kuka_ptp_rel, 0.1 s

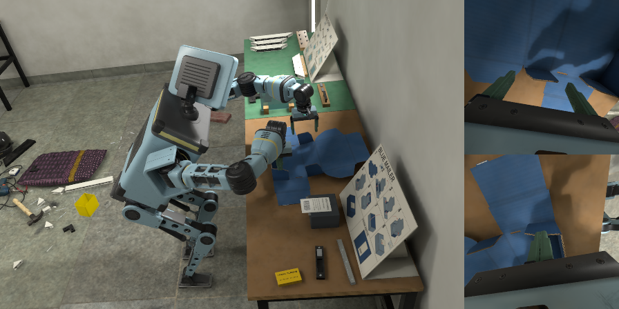R joints 143 32 -96 100 -78 89 -23, 533 -132 85, 2 1 -100, -100 0 -2, 0. L joints 139 12 -95 53 101 -94 -47, 669 110 93, 0 -1 -100, -100 -4 0, 100. Torso joints 233. Base. Camera 488 -1554 1326, -9 78 -63, 99 1 -12

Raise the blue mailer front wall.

R: PTP_REL {A1 0.02, A2 0.06, A3 0.01, A4 0.09, A5 0.00, A6 -0.01, A7 0.03}
R: GRIP(5.0)
L: PTP_REL {A1 -1.02, A2 0.32, A3 -0.07, A4 0.98, A5 -0.68, A6 0.93, A7 0.61}
